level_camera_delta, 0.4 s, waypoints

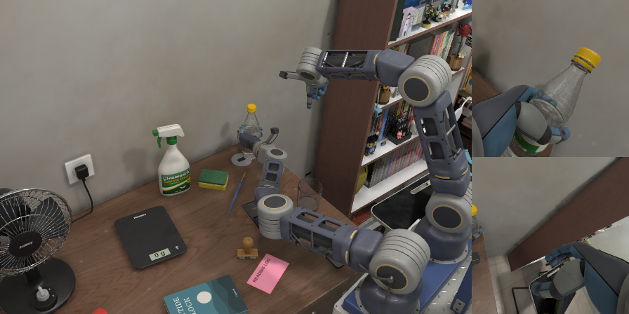R 257 932 1402, -1 100 0, 44 0 90, 44, tips 12 11 104, 20 68 105, 5 68 105, -8 34 55. L 75 1157 1555, 15 12 98, 99 -2 -15, 38, tips 12 -8 104, 18 -60 105, 4 -58 105, -10 -62 102. Camera 1263, 1 64 77, 100 -2 0

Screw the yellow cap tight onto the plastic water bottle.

R500500500500500500499t500499500i501501500r500500500 L500500500500500500538t501520499i500474499m500473500r500477500
